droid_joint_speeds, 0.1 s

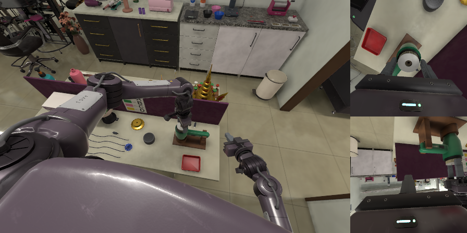R joints -14 18 -14 102 -18 -20 12, 509 -96 236, 74 45 -50, -51 86 0, 0. L joints 64 26 -91 69 -69 -17 84, 507 143 178, 0 0 -100, 72 70 0, 66. Torso joints 945. Base. Camera 121 27 884, 51 21 -84, 38 -93 0

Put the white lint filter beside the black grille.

[0.00, 0.00, 0.00, 0.00, 0.00, 0.00, 0.00, 1.00, 0.00, -0.01, 0.00, -0.01, -0.01, 0.01, 0.00, 0.43, 0.000, 0.000, 0.000, 0.00]
